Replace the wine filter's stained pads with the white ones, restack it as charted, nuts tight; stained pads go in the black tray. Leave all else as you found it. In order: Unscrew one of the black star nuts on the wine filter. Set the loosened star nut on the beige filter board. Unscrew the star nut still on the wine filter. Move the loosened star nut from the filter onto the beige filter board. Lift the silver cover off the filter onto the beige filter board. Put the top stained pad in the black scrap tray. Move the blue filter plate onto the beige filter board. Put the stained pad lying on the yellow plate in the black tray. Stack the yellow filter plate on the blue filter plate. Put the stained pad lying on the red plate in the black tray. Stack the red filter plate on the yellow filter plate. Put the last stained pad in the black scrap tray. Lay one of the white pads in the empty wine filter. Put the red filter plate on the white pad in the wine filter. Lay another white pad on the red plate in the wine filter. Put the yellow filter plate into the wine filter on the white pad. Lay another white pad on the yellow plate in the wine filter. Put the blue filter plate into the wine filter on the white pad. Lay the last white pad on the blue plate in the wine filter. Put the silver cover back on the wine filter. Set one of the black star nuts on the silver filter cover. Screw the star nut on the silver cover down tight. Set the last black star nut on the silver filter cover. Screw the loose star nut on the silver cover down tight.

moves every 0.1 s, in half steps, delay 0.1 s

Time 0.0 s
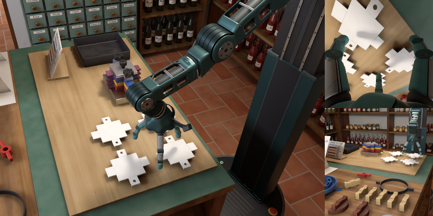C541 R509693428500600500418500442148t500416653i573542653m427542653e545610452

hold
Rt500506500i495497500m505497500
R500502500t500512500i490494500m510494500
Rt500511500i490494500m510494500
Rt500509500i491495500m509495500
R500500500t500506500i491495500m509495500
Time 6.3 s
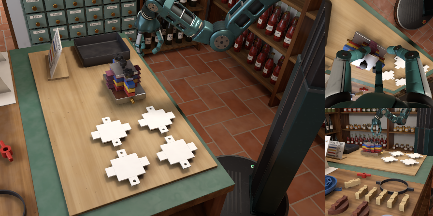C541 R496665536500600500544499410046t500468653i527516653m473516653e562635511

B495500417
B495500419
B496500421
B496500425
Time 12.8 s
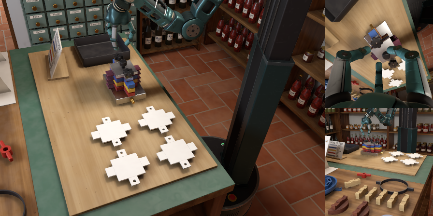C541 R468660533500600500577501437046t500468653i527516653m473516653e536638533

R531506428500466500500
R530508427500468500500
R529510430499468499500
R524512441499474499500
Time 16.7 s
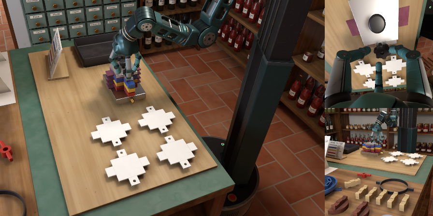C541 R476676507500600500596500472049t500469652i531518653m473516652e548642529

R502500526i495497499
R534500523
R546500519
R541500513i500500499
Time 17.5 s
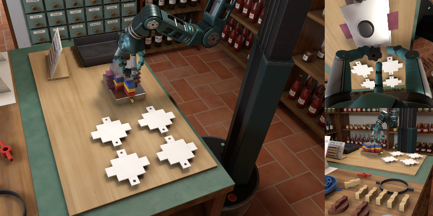C541 R481675508500600500596500472048t500465653i527516652m473515652e553644531

R478502488t500504499m499500500
R463500516
R460498530
R470498529
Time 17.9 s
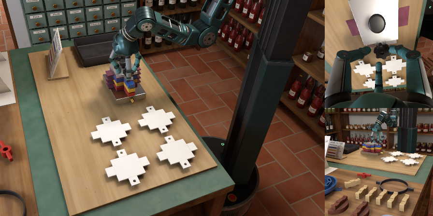C541 R476675507500600500596500472048t500469652i531518653m473515652e548642529

R501500527t500499500i495497499
R534500523
R546500519
R542500512i500500499
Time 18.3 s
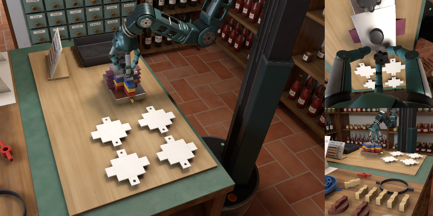C541 R477675512500600499596500472049t500468652i527515652m469518653e550643531

R523500486i501500500m505497499
R502500459
R492502452m502499500
R491502459t500503499
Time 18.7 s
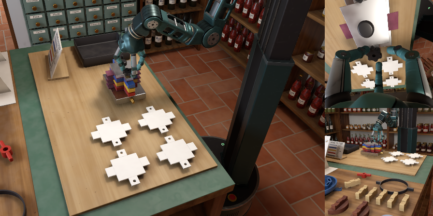C541 R481675508500600500596500472048t500465653i527516652m473515652e553644531

R478500488t500504499m499500500
R463498516t500504499
R460498530t500502500
R470498529t500500501
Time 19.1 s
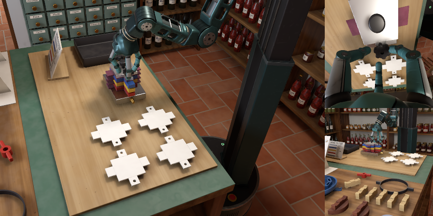C541 R476675507500600500596500472048t500469652i531518653m473515652e548642529

R501500527i495497499
R534500523t500499500i495497499
R546500519i498499500
R542500512
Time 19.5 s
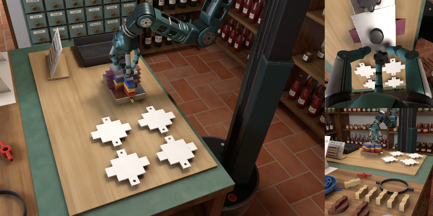C541 R477675512500600499596500472048t500469653i526515652m469518653e550643531

R523500486i501501500m505497499
R502500459
R492502452m502499500
R491502459
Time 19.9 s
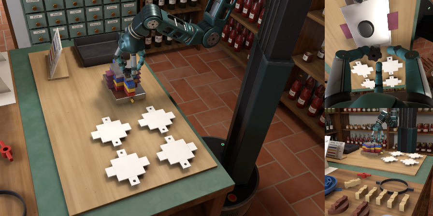C541 R481675509500600500596500472048t500466653i527516652m474515652e553644531

R478500488t500504499m499500500
R463498516t500504499
R460498530t500502500
R468498528t500500501
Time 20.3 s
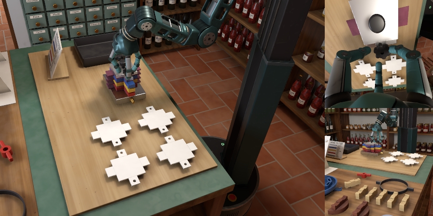C541 R476675507501600500596500472048t500469652i531518653m473515652e548642529

R501500527t500499500i495497499
R535500525t500499500i495497499
R546500519i498499500
R542500512
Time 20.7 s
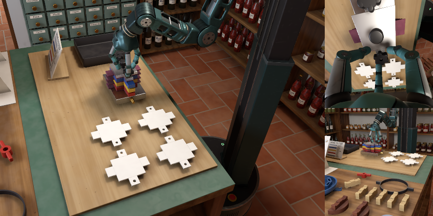C541 R477675512500600499596500472048t500469652i526515652m469518653e550643531

R523500486m505497499
R502500459i501500500
R492502452m502499500
R491502459
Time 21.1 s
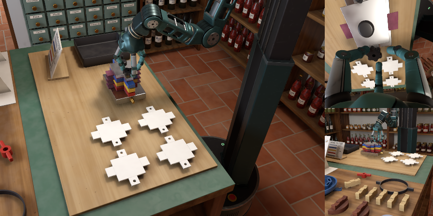C541 R481675509500600500596500472048t500466653i527515653m473515652e552644531

R478502488t500504499m499500500
R463498516t500504499
R461498529t500501500
R468498528
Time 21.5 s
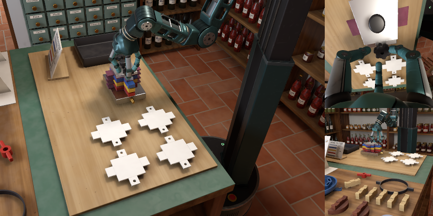C541 R476675507501600500596500472048t500469652i531518653m473516652e548642529

R501500527i495497499
R535500525
R546500519i498499499
R541500513
